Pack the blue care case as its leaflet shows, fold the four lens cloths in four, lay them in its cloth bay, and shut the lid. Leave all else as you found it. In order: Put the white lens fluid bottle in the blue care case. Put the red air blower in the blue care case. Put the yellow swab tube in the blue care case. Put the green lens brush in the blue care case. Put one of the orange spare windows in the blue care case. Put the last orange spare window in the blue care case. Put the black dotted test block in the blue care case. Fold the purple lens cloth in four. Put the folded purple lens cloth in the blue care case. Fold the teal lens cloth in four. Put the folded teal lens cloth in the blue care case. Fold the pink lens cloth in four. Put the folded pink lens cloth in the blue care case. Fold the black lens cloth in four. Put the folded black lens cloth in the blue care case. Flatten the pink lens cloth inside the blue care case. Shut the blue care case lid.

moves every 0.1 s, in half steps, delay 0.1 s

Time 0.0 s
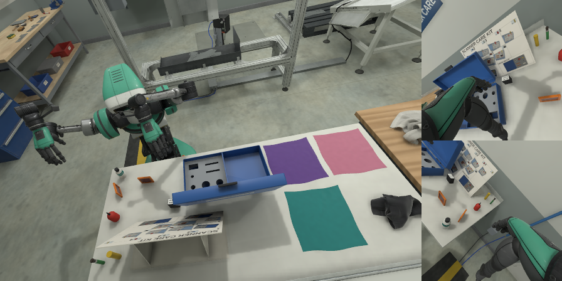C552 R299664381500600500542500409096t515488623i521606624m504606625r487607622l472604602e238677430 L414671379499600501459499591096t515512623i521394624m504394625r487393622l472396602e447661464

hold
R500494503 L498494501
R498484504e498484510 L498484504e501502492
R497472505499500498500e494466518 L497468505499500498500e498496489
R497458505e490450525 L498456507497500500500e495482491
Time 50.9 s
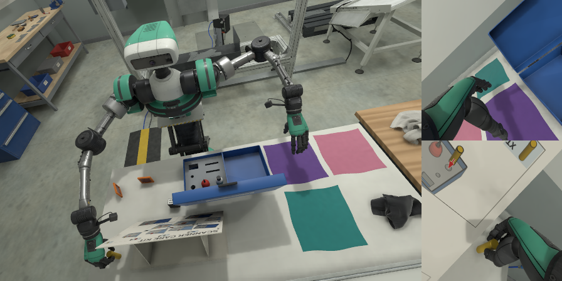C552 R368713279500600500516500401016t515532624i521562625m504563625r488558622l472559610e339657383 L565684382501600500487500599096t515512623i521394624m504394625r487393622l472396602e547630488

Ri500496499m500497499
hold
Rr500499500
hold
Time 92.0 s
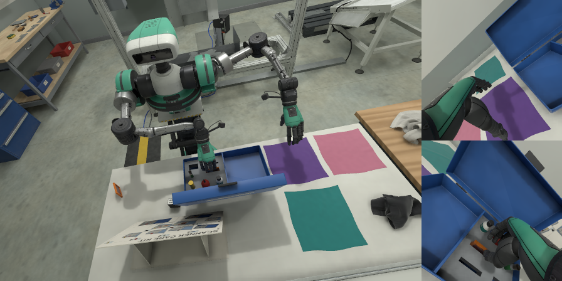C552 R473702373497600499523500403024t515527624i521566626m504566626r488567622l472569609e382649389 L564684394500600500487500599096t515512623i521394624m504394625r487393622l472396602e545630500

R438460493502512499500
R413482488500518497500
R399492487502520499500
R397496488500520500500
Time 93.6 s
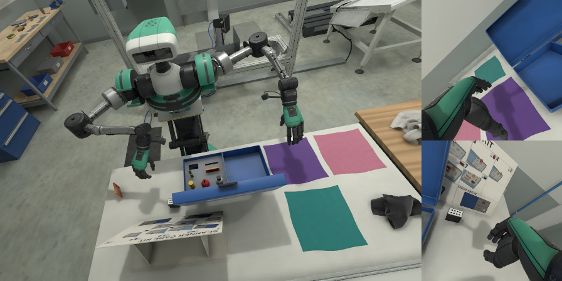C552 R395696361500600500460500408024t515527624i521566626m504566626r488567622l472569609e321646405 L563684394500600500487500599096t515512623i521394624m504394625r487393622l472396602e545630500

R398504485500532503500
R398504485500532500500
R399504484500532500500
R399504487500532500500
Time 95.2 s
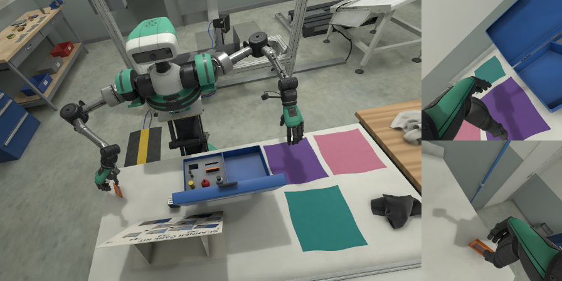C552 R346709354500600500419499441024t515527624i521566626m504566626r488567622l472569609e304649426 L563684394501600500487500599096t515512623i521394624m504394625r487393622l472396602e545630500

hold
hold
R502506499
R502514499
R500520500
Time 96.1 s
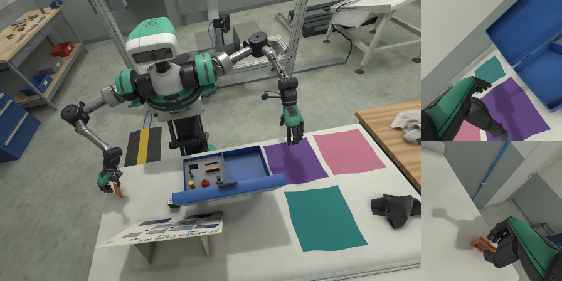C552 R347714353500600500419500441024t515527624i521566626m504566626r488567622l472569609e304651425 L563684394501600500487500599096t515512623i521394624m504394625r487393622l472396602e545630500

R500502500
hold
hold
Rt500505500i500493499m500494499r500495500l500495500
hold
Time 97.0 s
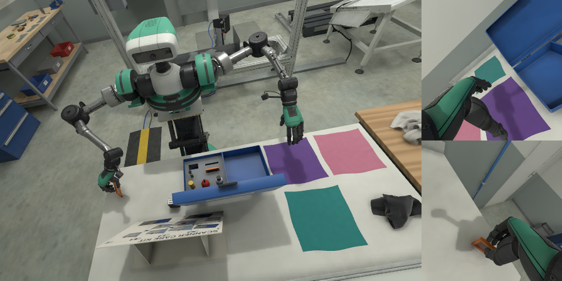C552 R347715353500600500419499441009t515534624i521557625m504558625r487558622l472560609e304651425 L563684394501600500487500599096t515512623i521394624m504394625r487393622l472396602e545630500

Rt500504500i500495500m500495500r500494500l500495500
Rt499500500i500499500m500495500r500494500l500495500
Rt500501500i500499500m500497500l500495500
Rt500507498i500497499m500500499r500496500l500495500
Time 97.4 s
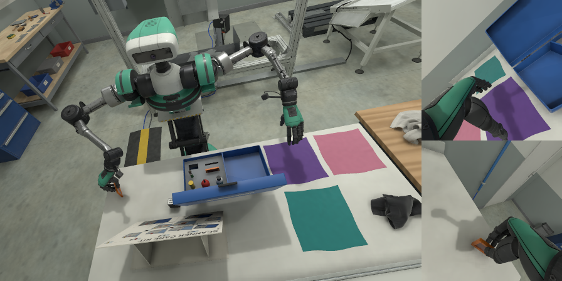C552 R347715353500600500419499441006t515533625i521555626m504553626r487552622l472554609e304651425 L563684394501600500487500599096t515512623i521394624m504394625r487393622l472396602e545630500

Rt501512496i500494498r500498500
Rt501513496i499493498m500499499r500498499
Rm500498499r500497499
Ri499492497
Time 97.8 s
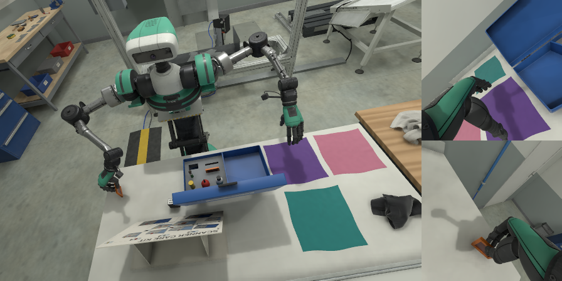C552 R347715353500600500419499441004t516536624i521555626m504554625r487551622l472551609e304651425 L563684394501600500487500599096t515512623i521394624m504394625r487393622l472396602e545630500

hold
Rt500511497r501498499
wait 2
R501490502
R504476502
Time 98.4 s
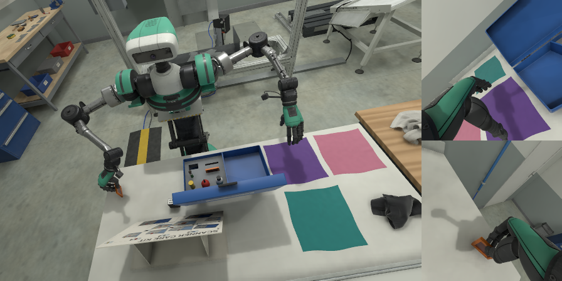C552 R347715353500600500419499441004t516536625i521555626m504554625r487550622l472551609e304651425 L563684394501600500487500599096t515512623i521394624m504394625r487393622l472396602e545630500

R507460502
R511446501
R517434501
R523430502
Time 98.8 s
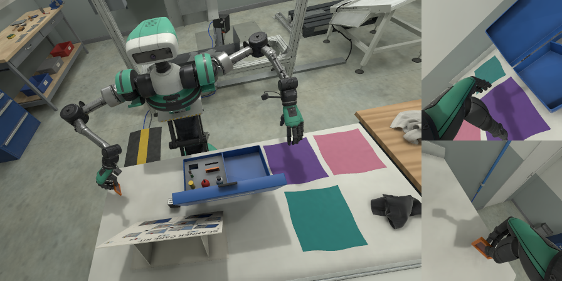C552 R348706354500600499419499441004t516536625i521555626m504554625r487550622l472551609e304649425 L563684394501600500487500599096t515512623i521394624m504394625r487393622l472396602e545630500

R534438505502494499500
R545452509502486499500
R557468511501476502500e510486481
R567482514501470502500
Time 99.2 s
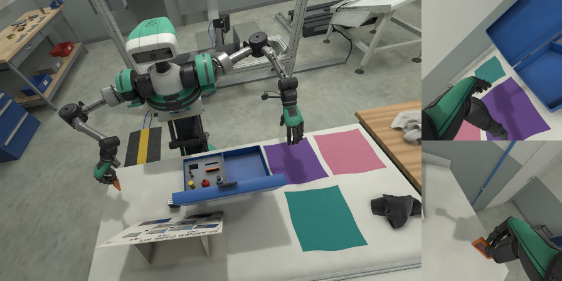C552 R356694355500600500423500436004t516536625i521555626m504554625r487550622l472551609e306646422 L563684394501600500487500599096t515512623i521394624m504394625r487393622l472396602e545630500

R576492514500468500500
R578494514500468500500
R577498516502468499500
R577496516502470499500
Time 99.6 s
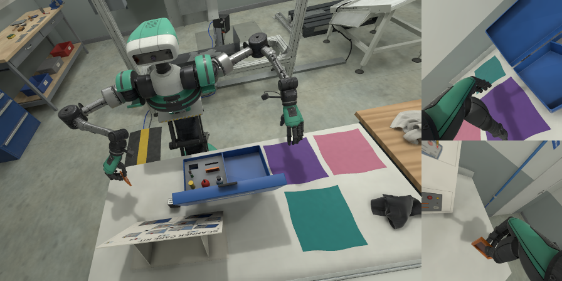C552 R371693358499600500439499421004t516536625i521555626m504554625r487550622l472551609e310645416 L563684394501600500487500599096t515512623i521394624m504394625r487393622l472396602e545631500

R578496517500468500500
R578496517500468500500
R577496516500468497500
R577496516500468497500t499511496m500499500
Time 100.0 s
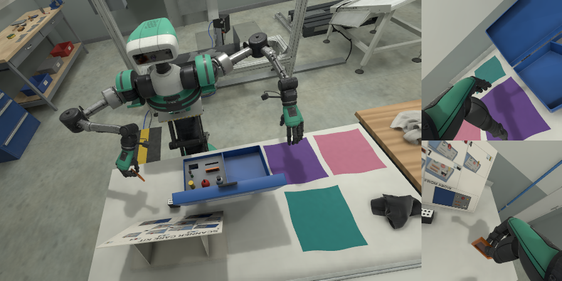C552 R387692362499600500458500409004t516536625i521555626m504554625r487550622l472551609e316645409 L563684394501600500487500599096t515512623i521394624m504394625r487393622l472396602e545631500

R578498517500468500500
R578498517500468500500
R581496517500470500500
R581496517500474500500
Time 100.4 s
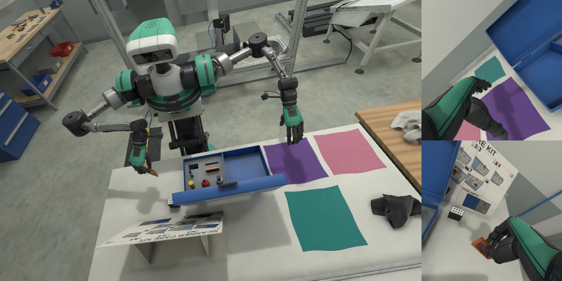C552 R403691366499600500480500402004t515536624i521555626m504554625r487551622l472551609e324645402 L563684394501600500487500599096t515512623i521394624m504394625r487393622l472396602e545631500

R584496520500478500500
R584496520500480497500
R585496522500480497500
R583498523499480498500
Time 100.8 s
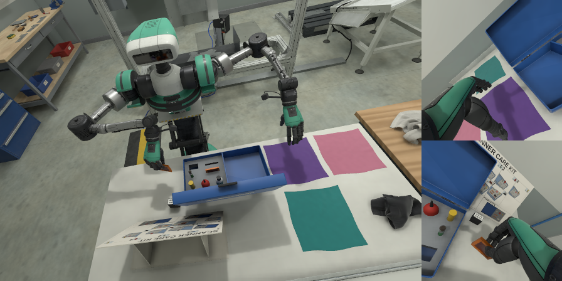C552 R420691370499600500496500400004t515536624i521555626m504554625r487551622l472551609e336645395 L563684394501600500487500599096t515512623i521394624m504394625r487393622l472396602e545631500

R586498523500482500500
R586496523500482500500
R586496523499482498500
R586496523499482498500
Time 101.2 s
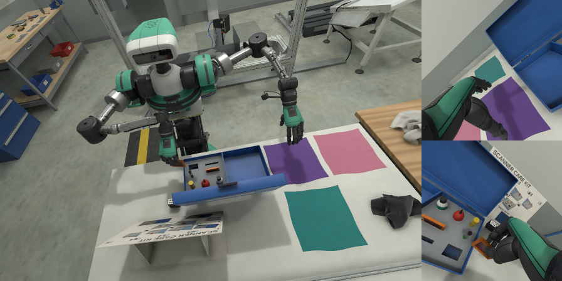C552 R437690375499600500509500400004t515536624i521555626m504554625r487551622l472551609e351645389 L563684394501600500487500599096t515512623i521394624m504394625r487393622l472396602e545631500

R586496523499482498500
R585496522499480498500
R583500523500480500500t499510497r501497498
R579504522500482500500
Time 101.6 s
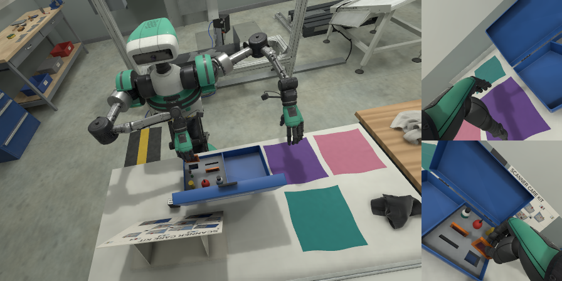C552 R455690380500600499522499402004t515536624i521555626m504554625r487550622l472551609e367644387 L563684394501600500487500599096t515512623i521394624m504394625r487393622l472396602e545631500

R571516518499488498500
R560528512499494498500r500499499
R546536508
R532538504
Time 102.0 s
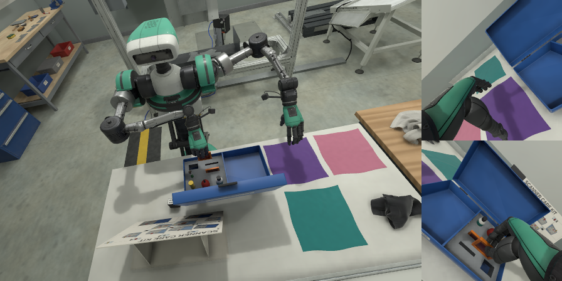C552 R469694383499600499529499404004t515536624i521555626m504554625r488551622l472551609e378645388 L564684394501600500487500599096t515512623i521394624m504394625r487393622l472396602e545631500

R518538503
R507536502
R500528500
R497518500
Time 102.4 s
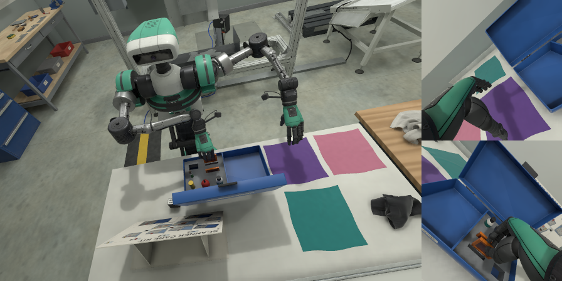C552 R472702384500600499529499404004t515536624i521555626m504554625r487551622l472551609e381649389 L563684394501600500487500599096t515512623i521394624m504394625r487393622l472396602e545631500

R497508500
R500502500
R500500500
hold
hold
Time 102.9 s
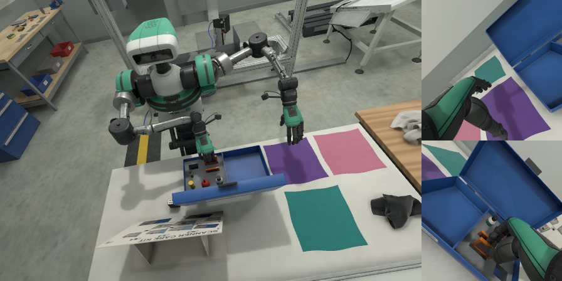C552 R472703384500600499529499404004t515536624i521555626m504554625r487551622l472551609e381649389 L563684394501600500487500599096t515512623i521394624m504394625r487393622l472396602e545631500

R500502503500502497500
R500504503500504497500
R500506503500504497500
R500504500
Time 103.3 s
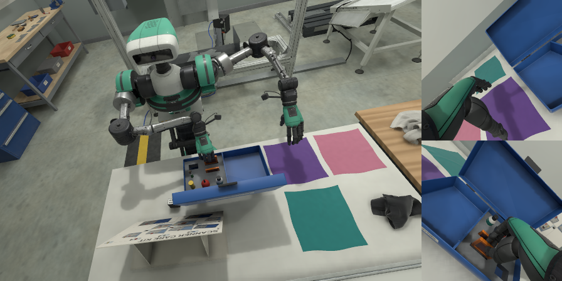C552 R472704384501600499527499404004t515536624i521555626m504554625r487551622l472551609e381650389 L563684394501600500487500599096t515512623i521394624m504394625r487393622l472396602e545631500

R500504500
R500504500
R498506501
R498506501
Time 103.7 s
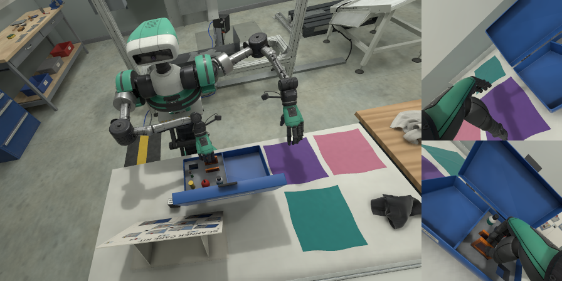C552 R472705384502600499527499404004t515536624i521555626m504554625r487551622l472551609e381650389 L563684394501600500487500599096t515512623i521394624m504394625r487393622l472396602e545631500

R500508500
R500510500
R500512500
R500514500
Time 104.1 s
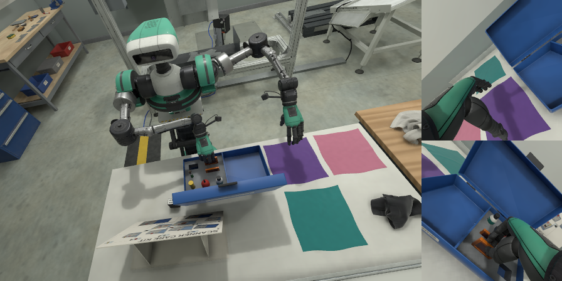C552 R472707384502600499527499404004t515536624i521555626m504554625r487551622l472551609e381651389 L563684394501600500487500599096t515512623i521394624m504394625r487393622l472396602e545631500

R500516500
R498516501
R498514501
R500514500
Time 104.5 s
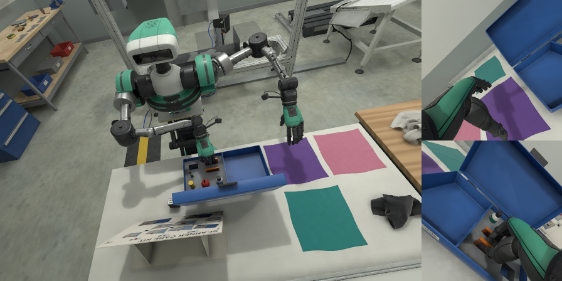C552 R472711384502600499527499404004t515536624i521555626m504554625r487551622l472551609e381653389 L563684394501600500487500599096t515512623i521394624m504394625r487393622l472396602e545631500

R500512500
R500510500
R500506500
R500504500
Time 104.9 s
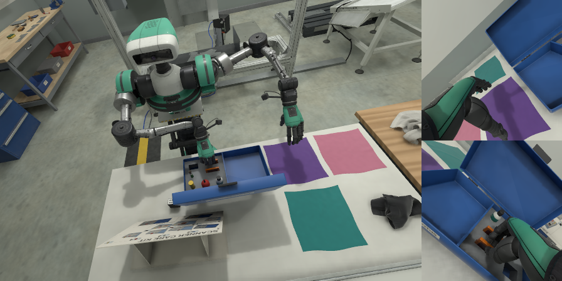C552 R472713384502600499527499404004t515536624i521555626m504554625r487551622l472551609e381653389 L563684394501600500487500599096t515512623i521394624m504394625r487393622l472396602e545631500

R498502501
hold
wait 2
R500500500t499505499i500496499r500499500
Rt499500500i500499500m500499500r500499500
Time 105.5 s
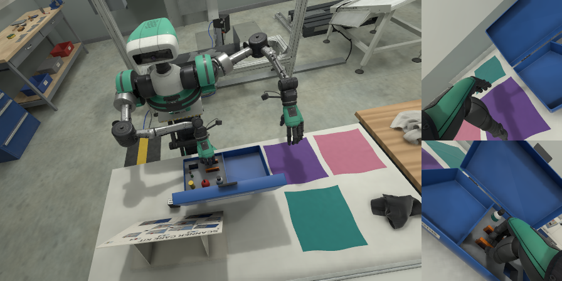C552 R472713384502600499527499404004t515535625i521555626m504554625r487551622l472551609e381654389 L563684394501600500487500599096t515512623i521394624m504394625r487393622l472396602e545631500

Rt500499500i500501500m500501500r500501500l500501500
Rt500499500i500502500m500502500r500502500l500502500
Rt500498500i500503500m500503500r500503500l500503500
Rt500498500i500503500m500504500r500503500l500504500
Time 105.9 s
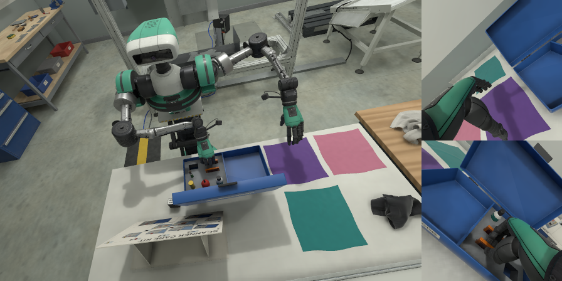C552 R472713384502600499527499404008t515533625i521557626m504556625r487553622l472553609e381654389 L563684394501600500487500599096t515512623i521394624m504394625r487393622l472396602e545631500

Rt500494499i500508499m500509500r500511500l500509500
Rt500496499r500511500l500512500
Rl500509500
Rl501507500
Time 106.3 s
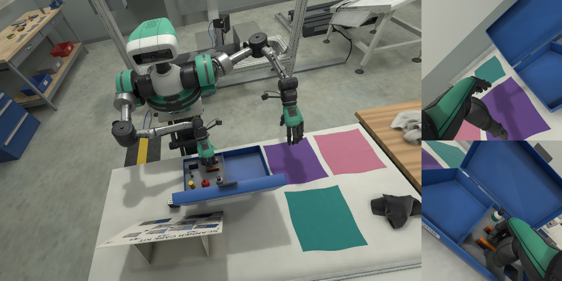C552 R472713384502600499527499404021t515529624i521565625m504564625r487564622l472564609e381654389 L563684394501600500487500599096t515512623i521394624m504394625r487393622l472396602e545631500

hold
Rl500502500
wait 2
R500486500
R500472500
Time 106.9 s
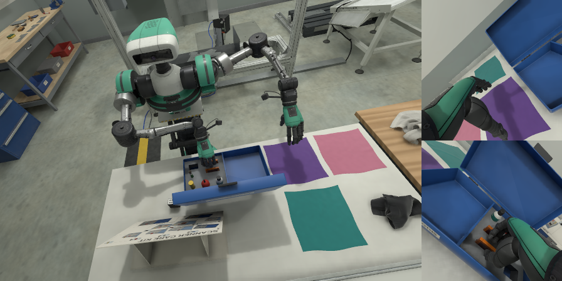C552 R472713384502600499527499404022t515528624i521565625m504565625r487565622l472568609e381653389 L563684394501600500487500599096t515512623i521394624m504394625r487393622l472396602e545631500

R500462500
R500462500
R500476500
R500490500
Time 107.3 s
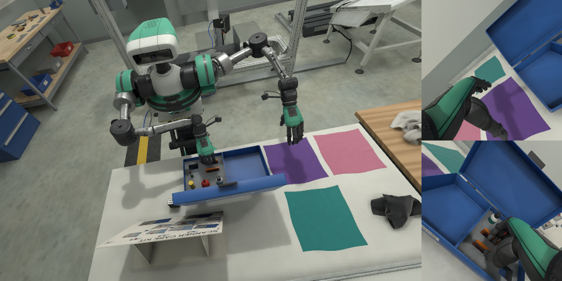C552 R472706384502600499527499404022t515528624i521565625m504565625r487565622l472568609e381650389 L563684394501600500487500599096t515512623i521394624m504394625r487393622l472396602e545631500

hold
hold
R500480500t500497500i500504500m500504500r500504500l500504500
R497462500t500491500i500509500m500510500r500510500l500509500e496490501
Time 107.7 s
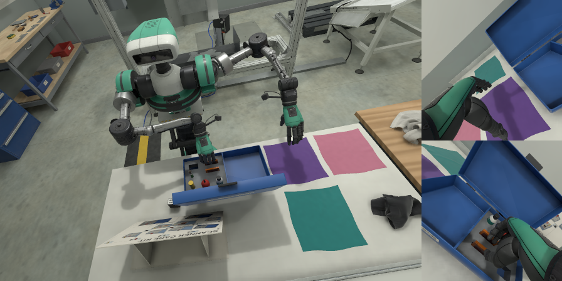C552 R472705384502600499527499404023t515528624i521566625m504565625r487566622l472569609e381650389 L563684394501600500487500599096t515512623i521394624m504394625r487393622l472396602e545631500

R486454493500502500500t500488500i500512500m500513500r500510500l500512500
R473462484500504500500r500510500
R455478473500506500500
R440490464501508502500
